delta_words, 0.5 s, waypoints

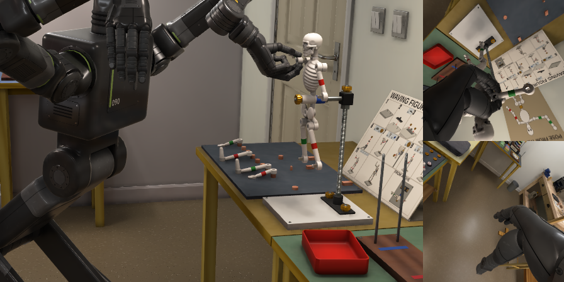R -123 190 1206, 0 100 0, 9 0 -100, 96, tips 15 -12 123, 21 106 124, 4 106 125, -13 107 122, -28 104 102. L 221 234 1723, 97 2 25, -1 -99 12, 12, tips 15 -33 124, 24 -58 125, 6 -61 125, -10 -43 56, -22 -42 51. Base. Camera 617, 1 25 97, 100 -3 0

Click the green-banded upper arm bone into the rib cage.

R right 0 tipaway 0 L right 5 away 1 close 12t502484495i498509497m500508497r500500500l501501501 B500500500
